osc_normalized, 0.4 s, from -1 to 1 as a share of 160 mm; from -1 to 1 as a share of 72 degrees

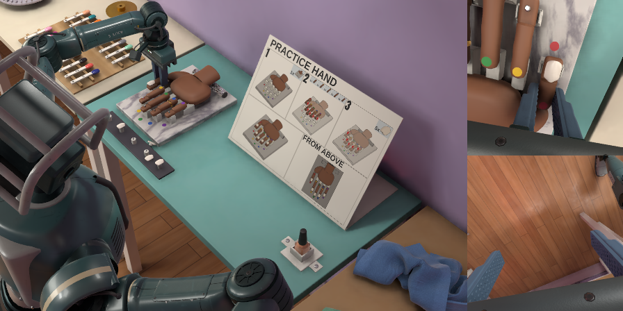R 57 -590 949, 0 0 -100, 0 100 0, 110. L 426 545 835, -1 1 -100, -26 97 1, 19. Base. Camera 32 -912 2045, 27 65 -72, 91 -41 -3

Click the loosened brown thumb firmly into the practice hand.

[0.000, 0.000, 0.000, 0.000, 0.000, 0.000, -1.00, 0.007, 0.004, 0.032, 0.001, -0.004, -0.001, 0.83, 0.000, 0.000, 0.000]
